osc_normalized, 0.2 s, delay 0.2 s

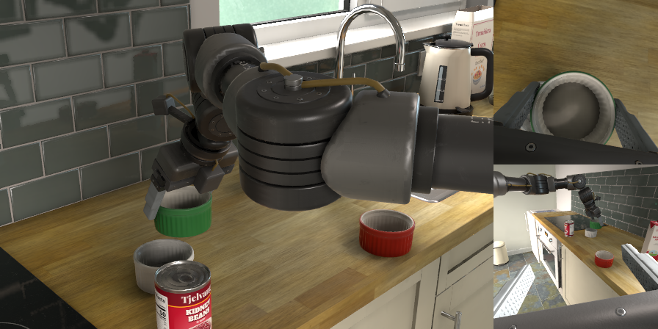R 454 -94 255, 2 100 -7, 97 0 26, 110. L 626 644 112, 48 22 -85, 42 -91 0, 87. Camera -231 764 508, 90 -24 -36, -26 -97 0

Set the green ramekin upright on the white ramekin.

[0.000, 0.000, 0.000, 0.000, 0.000, 0.000, -1.00, -0.027, 0.045, -0.064, -0.002, 0.000, 0.008, -0.41]
